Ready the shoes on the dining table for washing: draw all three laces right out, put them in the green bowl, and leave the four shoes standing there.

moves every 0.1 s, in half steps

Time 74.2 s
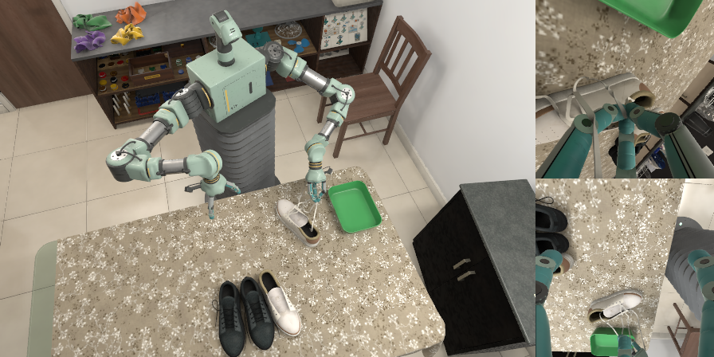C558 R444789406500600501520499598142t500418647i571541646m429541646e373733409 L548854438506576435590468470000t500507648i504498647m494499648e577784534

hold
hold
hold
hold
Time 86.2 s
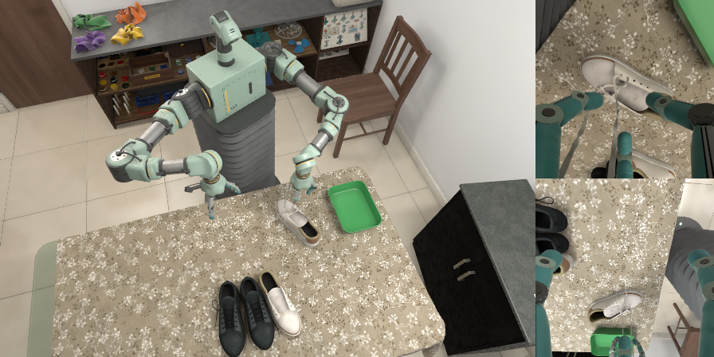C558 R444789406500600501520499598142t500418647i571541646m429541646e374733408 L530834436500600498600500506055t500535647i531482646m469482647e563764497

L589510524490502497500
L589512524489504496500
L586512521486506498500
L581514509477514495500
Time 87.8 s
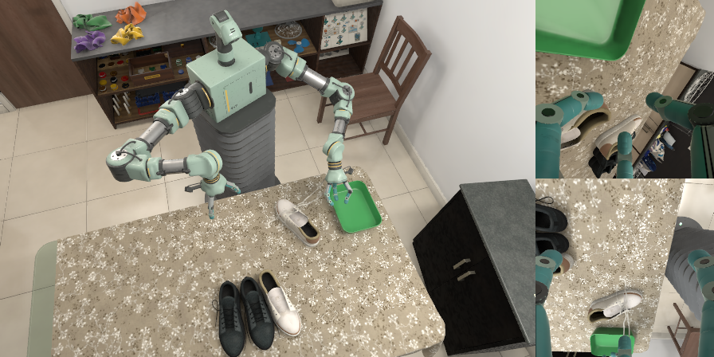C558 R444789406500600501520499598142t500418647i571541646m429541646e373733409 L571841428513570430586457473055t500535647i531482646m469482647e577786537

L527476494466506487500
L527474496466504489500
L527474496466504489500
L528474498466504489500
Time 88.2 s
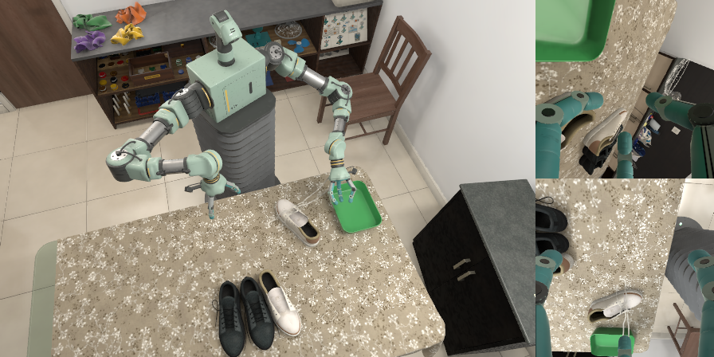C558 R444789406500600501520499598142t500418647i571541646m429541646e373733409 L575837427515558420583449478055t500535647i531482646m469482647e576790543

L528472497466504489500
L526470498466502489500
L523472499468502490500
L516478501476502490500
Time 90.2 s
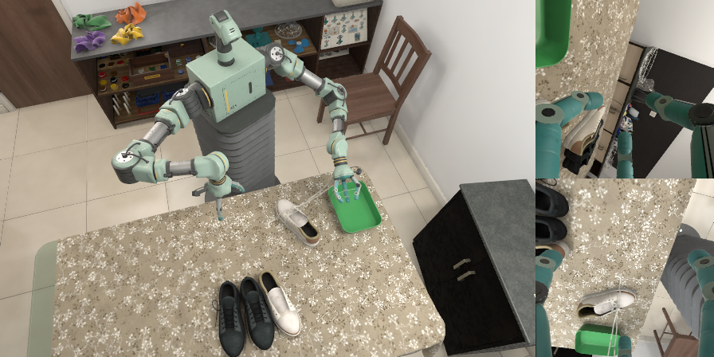C558 R450793406499600501501499600142t500418647i571541646m429541646e379732406 L580832426517536408578439490055t500535647i531482646m469482647e572799550

R608554503500414500500
R612556505498410499500
R612556505498408499500
R611558507499408497500
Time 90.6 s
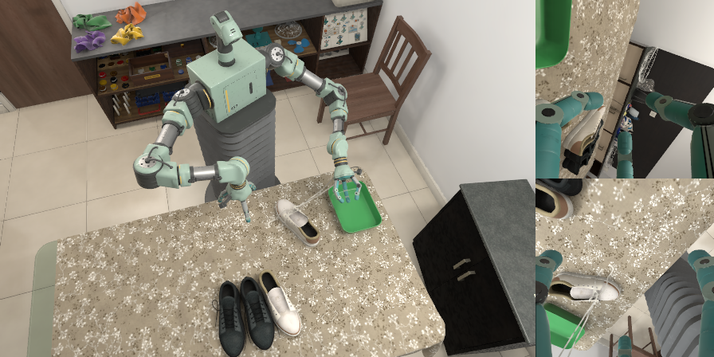C558 R467802406498600501456499590142t500418647i571541646m429541646e396732401 L580832425517536408578439490055t500535647i531482646m469482647e573799550

R609560506501408498500
R612562505501408498500
R612566505501406498500
R612572505499406497500
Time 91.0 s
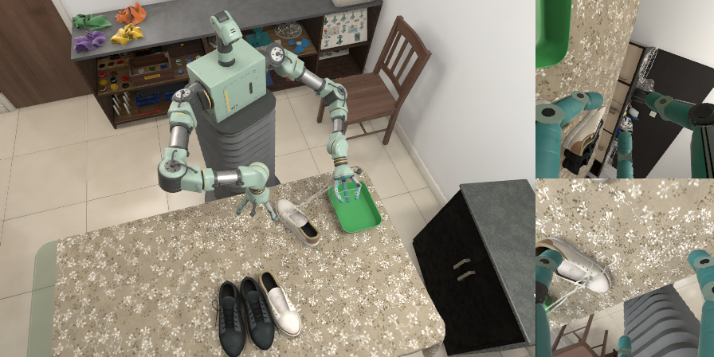C558 R484811407498600501419498559142t500418647i571541646m429541646e414735399 L580832426517536408578439490055t500535647i531482646m469482647e573799550

R612582505499406497500
R612588505499408497500
R612594505501408498500
R612594505501408498500
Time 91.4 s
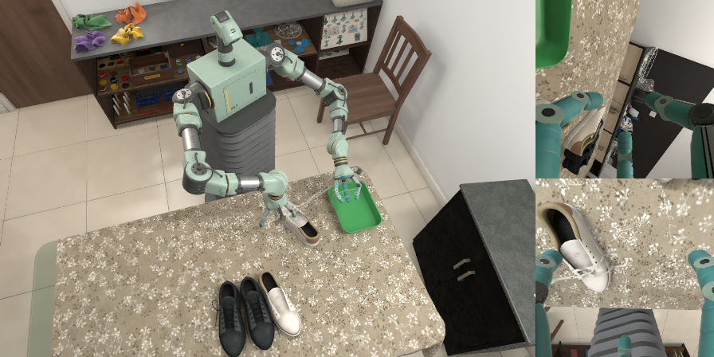C558 R499823407498600500402498521142t500418647i571541646m429541646e433742401 L580832426517536408578439490055t500535647i531482646m469482647e573799550

R613596503501406498500
R611596502499406497500
R610596504499408497500
R606592503499410497500
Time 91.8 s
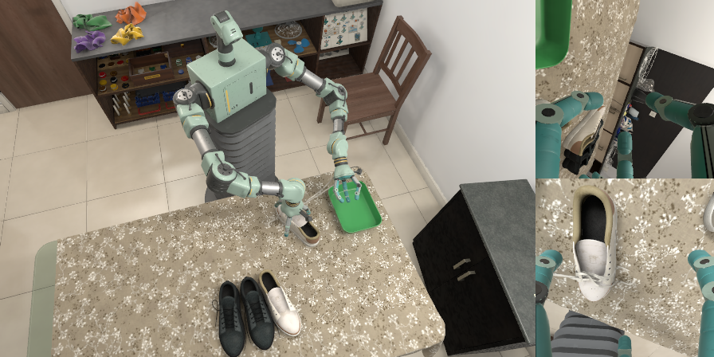C558 R516838407499600500404499473142t500418647i571541646m429541646e451751407 L580832426517536408578439490055t500535647i531482646m469482647e573799550

R591580504501424498500
R571562502499438497500
R543540503499460497500
hold
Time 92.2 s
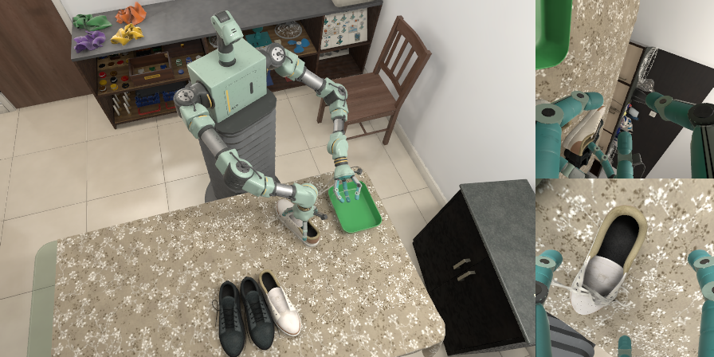C558 R529849408499600500420499440142t500418647i571541646m429541646e465761415 L581832426517536408578439490055t500535647i531482646m469482647e572799550

R506506502
hold
hold
hold
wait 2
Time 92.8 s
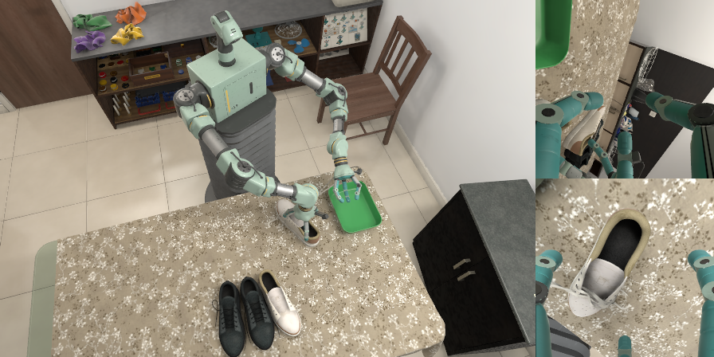C558 R530850408500600500422499438142t500418647i571541646m429541646e466762416 L580832426517536408578439490055t500535647i531482646m469482647e572799550

R494498500
R492498498
hold
hold
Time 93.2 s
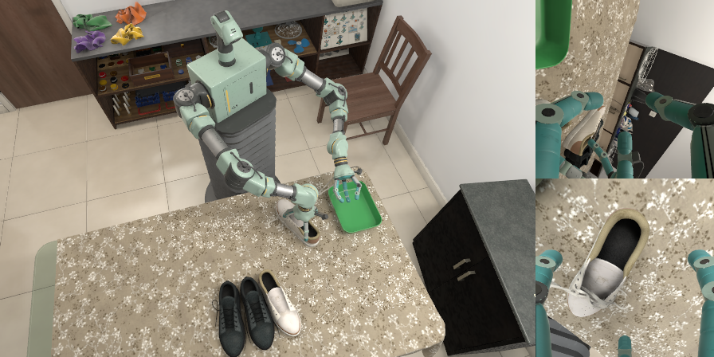C558 R530850407500600500422499438142t500418647i571541646m429541646e466762416 L580832426517536408578439490055t500535647i531482646m469482647e572799550

hold
hold
R499524504500496500500
R500550506502492501500
R502574507502490501500
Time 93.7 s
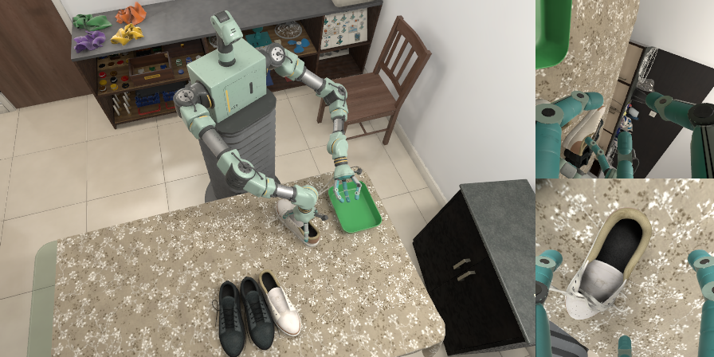C558 R530854408499600500423499436142t500418647i571541646m429541646e466764417 L580832426517536408578439490055t500535647i531482646m469482647e572799550

R502580507501490498500
R500576506
R497570503
R497562503
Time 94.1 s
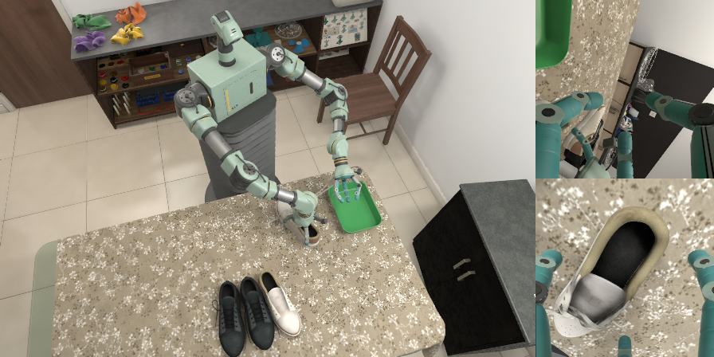C558 R531866408500600500425500434142t500418647i571541646m429541646e469773422 L580832426517536408578439490055t500535647i531482646m469482647e573799550

R495560503
R495558503
R495554503500500500500
R495538503
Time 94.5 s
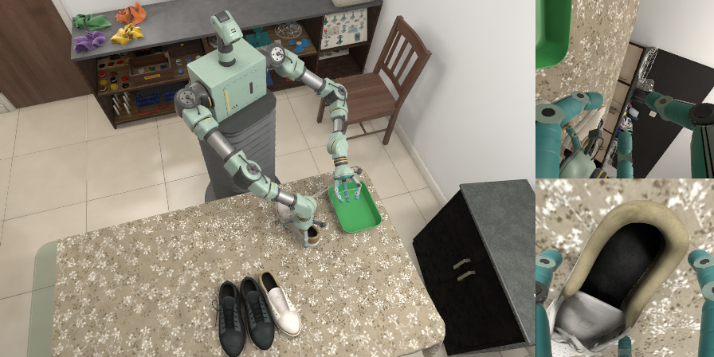C558 R531874408500600500425500434142t500418647i571541646m429541646e471781427 L580832426517536408578439490055t500535647i531482646m469482647e573799550

hold
hold
L496496501
hold
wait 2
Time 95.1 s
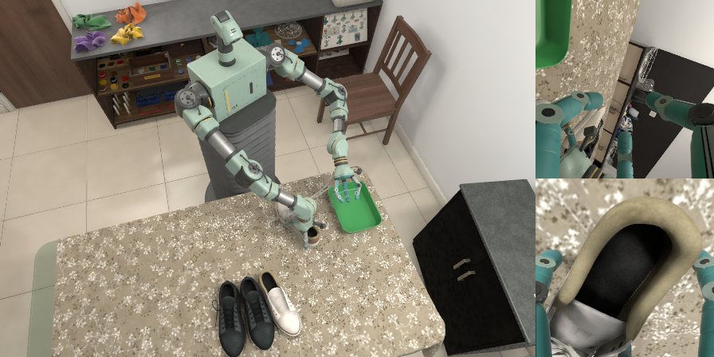C558 R531877408500600500425500434142t500418647i571541646m429541646e472783430 L580832426517536408578439490055t500535647i531482646m469482647e573799550

hold
hold
R493494502
hold
R493494502
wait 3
Rt500509500i492495500m508495500
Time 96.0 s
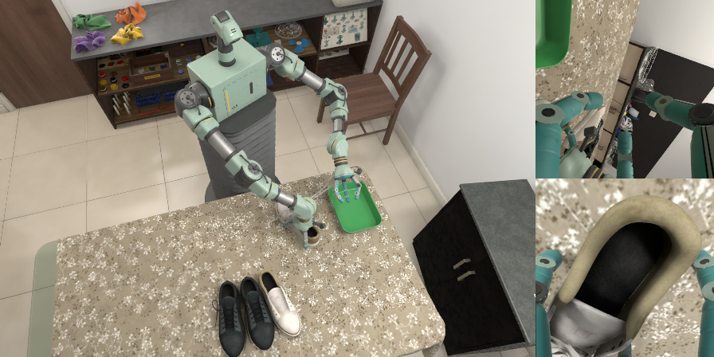C558 R530877408500600500425500434142t500418647i571541646m429541646e472783429 L580832426517536408578439490055t500535647i531482646m469482647e572799550

Rt500512500i489494500m511494500
Rt500511500i490494500m510494500
Rt500508500i491494500m510494500
Rt500506500i490494500m510494500
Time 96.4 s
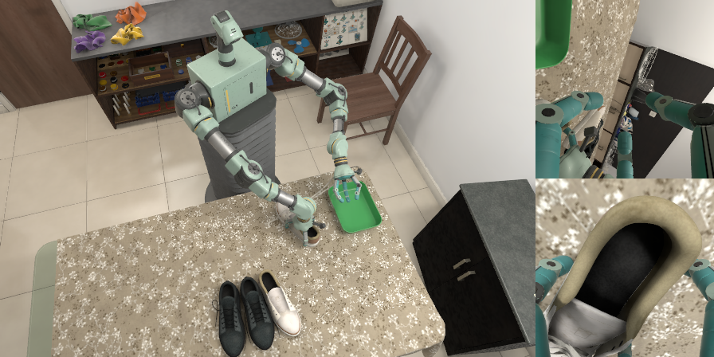C558 R530877408500600500425500434122t500431647i560535647m440535647e472783429 L580832426517536408578439490055t500535647i531482646m469482647e572799550

Rt500494500i490494500m510494500
Rt500492500i490494500m510494500
Ri501500500m510494500
Ri503502500m510494500
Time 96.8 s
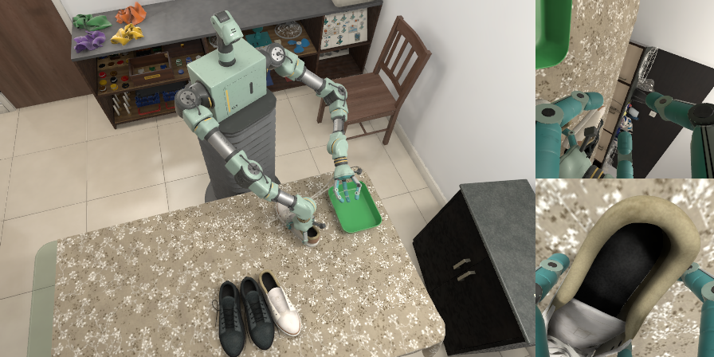C558 R530877408500600500425500434108t500425647i549528647m453527647e472783429 L580832426517536408578439490055t500535647i531482646m469482647e573799550

Rm510494500
Rm510494500
Rm510493500
Rt500519501i487493500m510493498
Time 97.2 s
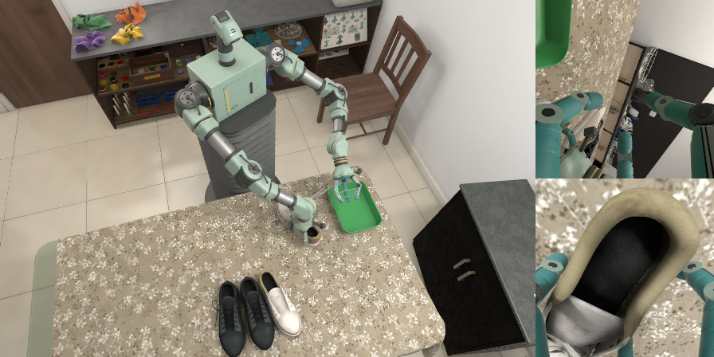C558 R530877408500600500425500434105t500424647i553531647m461524647e472783429 L580832426517536408578439490055t500535647i531482646m469482647e572799550

Rt500530500i473484497m521486493
Rt500537498i464479492m530480487
Ri473481493m528478488
Rt500533499i481480495m520478491
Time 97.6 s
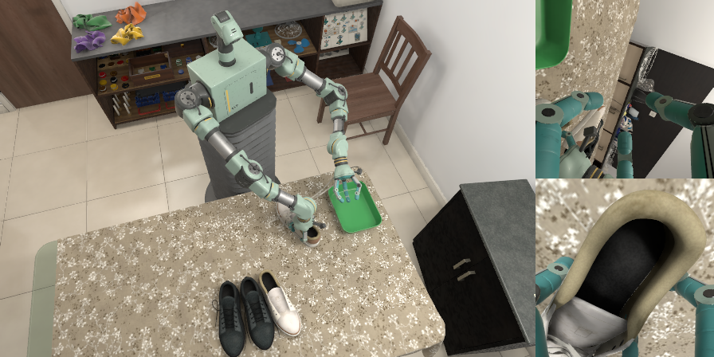C558 R531877408500600500425500434081t500433646i532527645m475526644e472783430 L581832426517536408578439490055t500535647i531482646m469482647e572799550

Rt500532499i484482495m516479492
hold
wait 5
R493492502
hold
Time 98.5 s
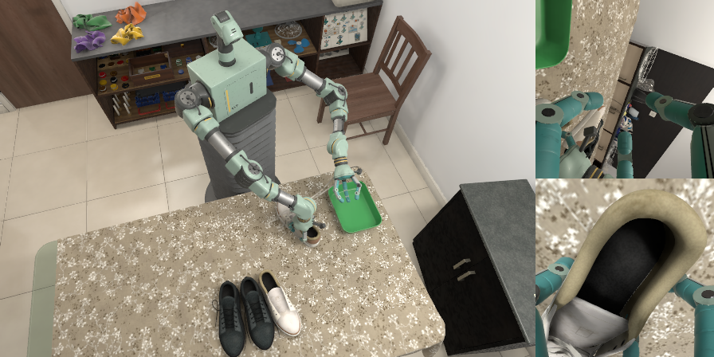C558 R530877408500600500425500434081t500433646i532528646m475526644e472783430 L580832426517536408578439490055t500535647i531482646m469482647e572799550

Ri485481495m516477492
R495494503
hold
L499492502
L503490503
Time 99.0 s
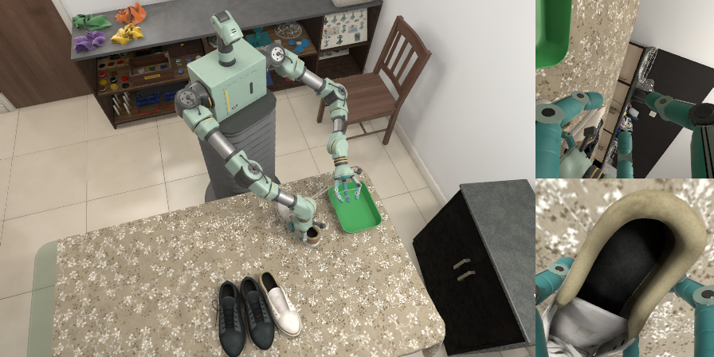C558 R530877408500600500425500434081t500433646i532528646m475526645e472783429 L581832426517536408578439490055t500535647i531482646m469482647e573799550

L508486502
L508486502
L510486503
L510486503
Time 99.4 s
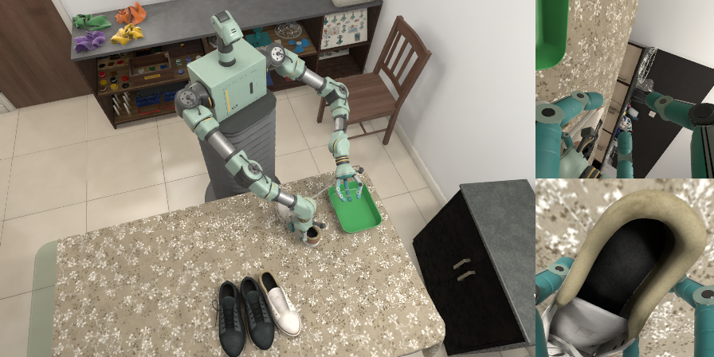C558 R530877408500600500425500434081t500433646i532528646m475526645e472783429 L582830426517536408578439490055t500535647i531482646m469482647e574797550

Ri486480495m516476491 L510484503
L510484503
L509484505
L507486504
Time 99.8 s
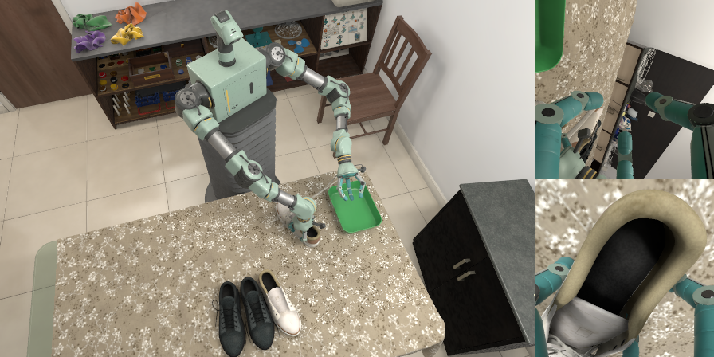C558 R530877408500600500425500434081t500433646i532528646m475526645e472783429 L584828427517536408578439490055t500535647i531482646m469482647e575795550

L507486504
L508486502
L510484503
L510484503
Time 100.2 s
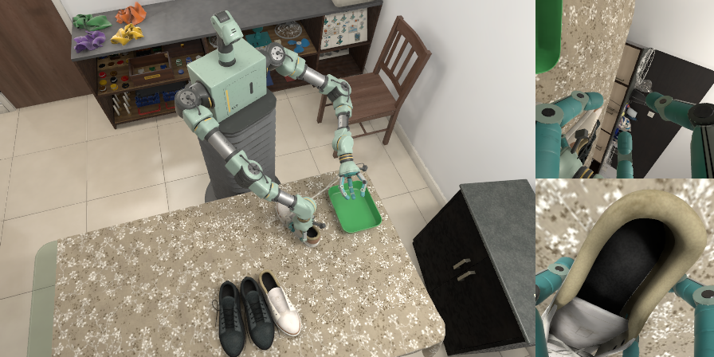C558 R530877408500600500425500434081t500433646i532528646m475526645e472783429 L586826427517536408578439490055t500535647i531482646m469482647e576793551

L510484503
L507486504
L508486502
L508486502
